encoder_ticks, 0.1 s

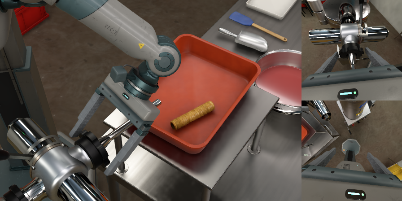R joints 140 13 -84 98 -39 97 -89, 361 28 367, 0 0 -100, 0 -100 0, 128. L joints 135 3 129 103 74 87 46, 589 384 146, 35 -63 -70, -79 -59 14, 110. Torso joints 867. Camera 1138 465 944, -65 6 -76, 11 99 -2
3638,2195,1090,3163,1601,3156,1038,128,3583,2081,3516,3222,2892,3038,2573,110,867

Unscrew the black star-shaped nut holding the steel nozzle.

3638,2195,1090,3163,1601,3156,1039,128,3614,2049,3511,3318,2978,2961,2401,110,867
